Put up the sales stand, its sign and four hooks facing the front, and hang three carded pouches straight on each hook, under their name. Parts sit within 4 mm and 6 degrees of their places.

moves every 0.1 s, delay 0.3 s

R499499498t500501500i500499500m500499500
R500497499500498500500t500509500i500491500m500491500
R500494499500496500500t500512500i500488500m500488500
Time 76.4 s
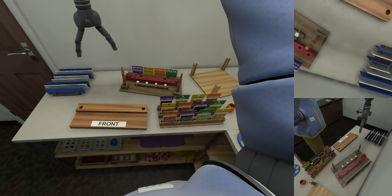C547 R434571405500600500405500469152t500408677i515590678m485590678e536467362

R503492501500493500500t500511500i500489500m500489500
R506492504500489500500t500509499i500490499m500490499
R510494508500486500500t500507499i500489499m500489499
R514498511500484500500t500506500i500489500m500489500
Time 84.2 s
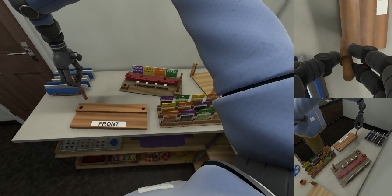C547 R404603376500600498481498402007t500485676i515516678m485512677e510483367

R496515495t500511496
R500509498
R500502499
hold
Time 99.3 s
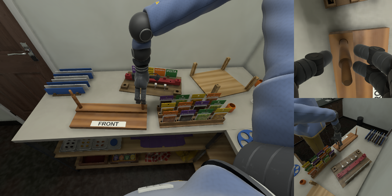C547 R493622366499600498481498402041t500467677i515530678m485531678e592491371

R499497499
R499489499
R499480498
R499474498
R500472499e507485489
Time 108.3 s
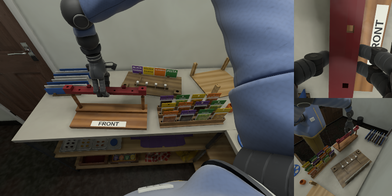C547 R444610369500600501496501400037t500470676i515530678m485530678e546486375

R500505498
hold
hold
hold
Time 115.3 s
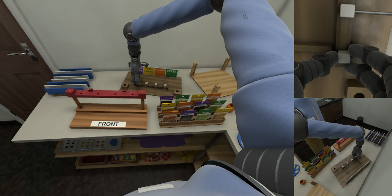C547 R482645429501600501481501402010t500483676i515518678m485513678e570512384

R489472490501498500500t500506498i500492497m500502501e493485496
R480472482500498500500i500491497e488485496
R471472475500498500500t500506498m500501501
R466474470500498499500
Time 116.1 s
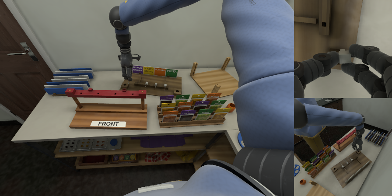C547 R467625417501600502485502401007t500484676i515518678m485508677e564500381

R463474467499498500500
R463475467499498500500
R463476467500498500500t500506497e471488493
R461476466500498500500e469487491
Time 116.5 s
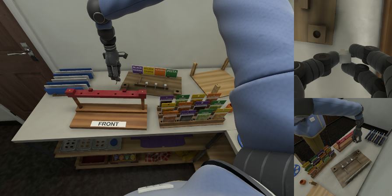C547 R451614403501600502488502401007t500484676i515518678m485508677e552493379

R461477466499498500500e468489491
R460480466499498500500m500501500e467492491
R460483466500498501500t500506498e466493490
R461487467500498501500
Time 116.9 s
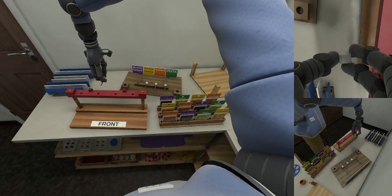C547 R435604389501600502491502400007t500484676i515518678m485508677e540487375

R463492469500498500500
R470501474500498500500
R477508480500498500500
R488513489t500507497i500489496
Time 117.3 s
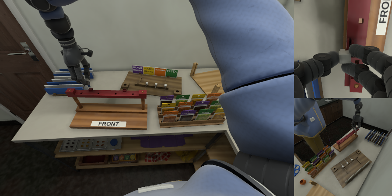C547 R417597375500600501494501400007t500484676i515518678m485508677e525483371

R496515496499499501500t500506498i500490496m500501501
R500510499
hold
hold
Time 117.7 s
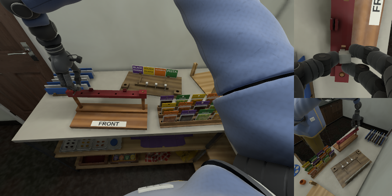C547 R409602369501600501496501400007t500484676i515518678m485508677e514485369

hold
R499500498500501500500
R499501499499503500500
R500501499499503500500
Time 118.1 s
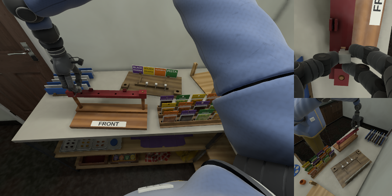C547 R409604368500600501496501400008t500484676i515518678m485509678e514488370

R500500499499503500500
R499500499499503499500
R499501499499503499500e497502500
R499501498499503500500
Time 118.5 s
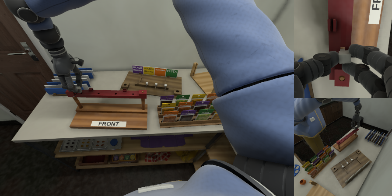C547 R409604368500600499493499400008t500484676i515518678m485509678e515489371

R500500498499503500500
R500501499499502500500
R499503499499502500500
R499506498
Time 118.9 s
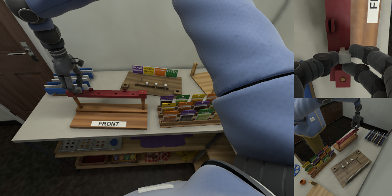C547 R409605368500600498488498401008t500484676i515518678m485509678e514489371

R499507498
R500509499
R500510499
R499507499
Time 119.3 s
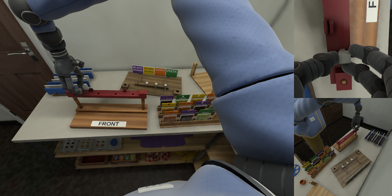C547 R409607368500600496486496401008t500484676i515518678m485509678e514491372

hold
Rt500507497i500488496
Rt500509496i500487495m500499499
R500501498t500510496i500486495m500498499
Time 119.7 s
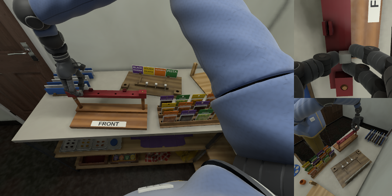C547 R409610369500600497486497401007t500484676i515518678m485509678e514493373

R500497498
R500493498
R499490498t500507497i500487495m500500501
R499489498t500505498i500489496m500501501
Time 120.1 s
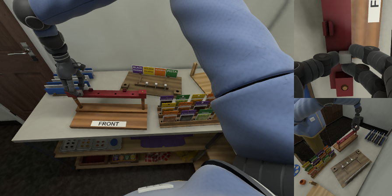C547 R409610369500600497486497401007t500484675i515518678m485509677e514493373

R499490499
R500491499t500506498
R500494499
hold
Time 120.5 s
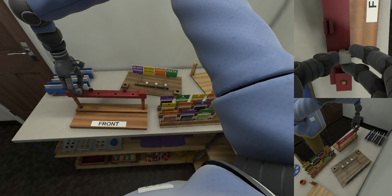C547 R409606368500600496486497401007t500484675i515518678m485509678e514492372

hold
hold
hold
hold
hold
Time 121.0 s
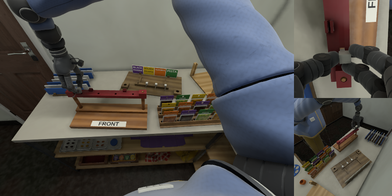C547 R409605368500600496486496401007t500484676i515518678m485509678e515490372

hold
R499500499499501500500
R499502500
R499504500
R500505499499500499500
R500505498
R499506498500500500500e498503501
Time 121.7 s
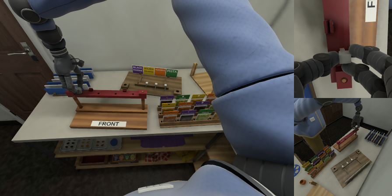C547 R409606369500600495485495401007t500484676i515518678m485509678e515491372

R499508499
R499509499
hold
R500503498i500488496
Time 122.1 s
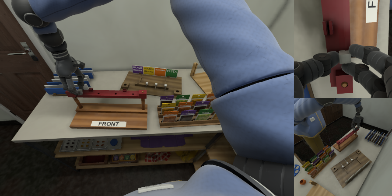C547 R409609369501600494485495401007t500484676i515518678m485509678e514493373

Rt500508497i500487495m500499500
Rt500509497i500486495
R500502498m500498499
R500499498
R500495498i500486494
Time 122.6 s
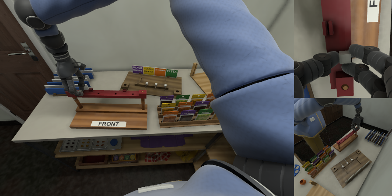C547 R409610369500600495485495401007t500484675i515518678m485509678e514494374

R499491498
R499489498t500506498i500489496m500502501
R499489498
R500491499
R500494499m500501500
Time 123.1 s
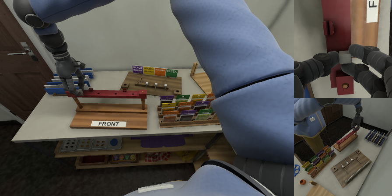C547 R409609369501600495485495401006t500484676i515518678m485508677e514493373

hold
hold
hold
hold
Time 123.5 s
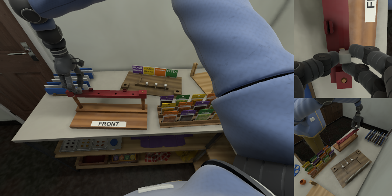C547 R409605369501600494485495401007t500484676i515518678m485509678e515491372

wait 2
R499501499501500500500
R499503498502501500500
R499505498502501500500
R499507499
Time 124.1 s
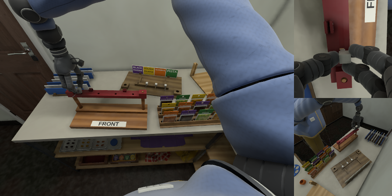C547 R409605369501600495485495401007t500484676i515518678m485509678e515491372

R500510499
R500511499
R499506499
R499502498t500507497
